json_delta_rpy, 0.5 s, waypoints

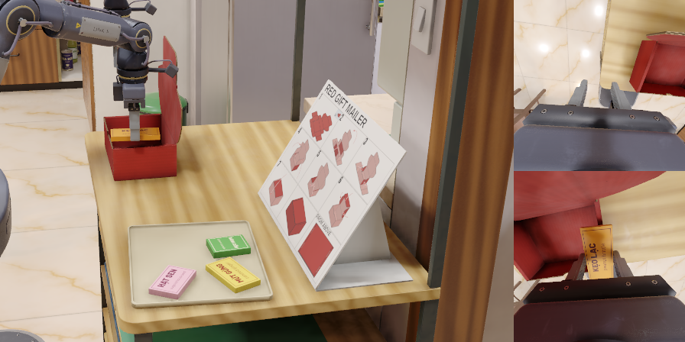R 467 -34 116, 0 0 -100, -9 -100 0, 49. L 469 293 174, 0 0 -100, 3 -100 0, 44. Base. Camera 257 -1865 816, 24 88 -40, 97 -25 3

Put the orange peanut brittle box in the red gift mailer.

{"right": {"position": {"x": 10.7, "y": 129.6, "z": -19.8}, "rotation": {"roll": 0.2, "pitch": -0.2, "yaw": 4.8}, "grip": 0.36}, "left": {"position": {"x": -0.2, "y": 0.4, "z": -0.1}, "rotation": {"roll": -0.1, "pitch": -0.1, "yaw": 0.0}}, "base": {"forward": -0.1, "left": 0.1, "turn_left": 0.0}}
